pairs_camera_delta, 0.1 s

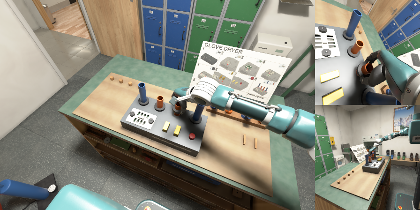R 99 7 667, -2 63 78, -36 -73 58, 47, tips 15 15 125, 24 76 126, 6 77 125, -10 43 56, -22 42 51. Base. Camera 662, 0 -62 -79

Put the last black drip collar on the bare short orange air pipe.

position x=+1 y=+14 z=+19 rotation rx=+0.1 ry=+0.0 rz=+0.1 grip=-15 thumb thumb_x=+1 thumb_y=+15 thumb_z=-2 index index_x=-1 index_y=-8 index_z=-1 middle middle_x=+0 middle_y=-8 middle_z=-2 ring ring_x=+0 ring_y=+0 ring_z=+0 little little_x=+1 little_y=-1 little_z=+1 | base forward=+0 left=+0 turn_left=+0.0
